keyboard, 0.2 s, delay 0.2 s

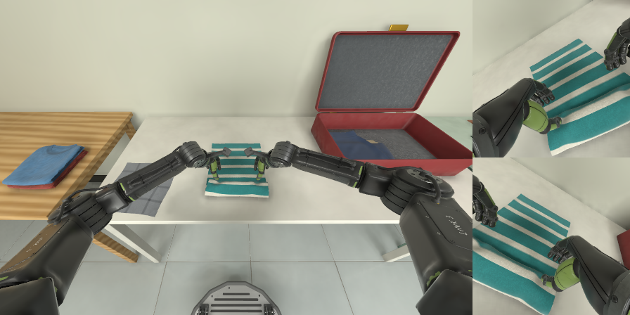R 91 559 449, -20 98 -9, 1 9 100, 39, tips 15 20 124, 21 74 125, 4 74 125, -12 74 122, -28 76 109. L -81 558 449, 20 98 -9, 0 -9 -100, 39, tips 15 -20 125, 21 -74 125, 4 -74 125, -13 -74 122, -27 -76 109. Base. Head 0 46. Camera 625, 0 72 69, 100 0 0

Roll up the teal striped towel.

R> r7 s17 i6 z9 thumb 0 -1 0 index 0 3 0 middle 0 2 0 ring 0 3 0 little 0 3 0 L> r7 s17 i6 z10 thumb 0 1 0 index 0 -3 0 middle 0 -2 0 ring 0 -2 0 little 0 -1 0
